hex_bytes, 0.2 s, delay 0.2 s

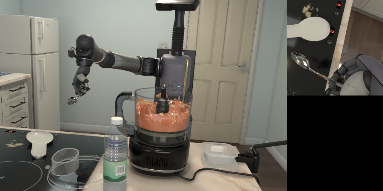R -215 234 1023, 43 77 -46, -63 63 46, 0, tips 15 31 90, 16 42 91, 5 37 53, -8 37 47. Camera 408, 1 21 98, 100 -5 0

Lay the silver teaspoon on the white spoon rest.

89799280B75A7A9669FFF800800800800800800800800800800800800
